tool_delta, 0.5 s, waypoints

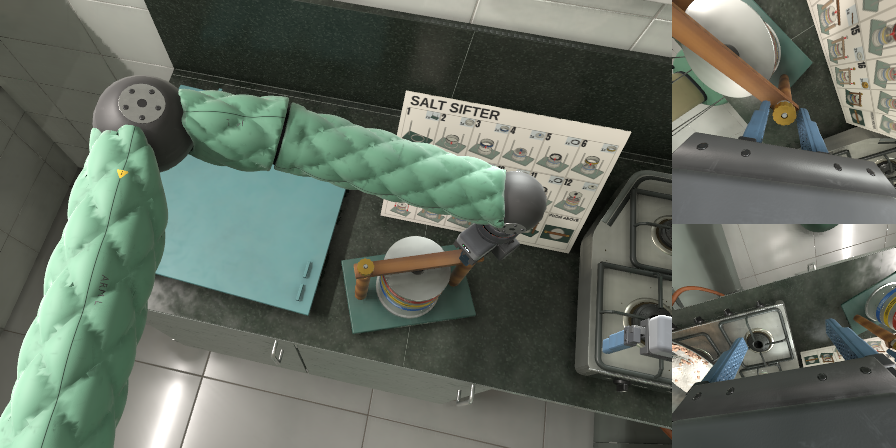R 465 783 109, 0 100 0, -97 0 24, 110. L 251 878 304, 0 100 0, 81 0 59, 39. Camera 1088, 0 93 38, 100 0 0

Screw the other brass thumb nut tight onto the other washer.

R500500500 L500500500500500377500
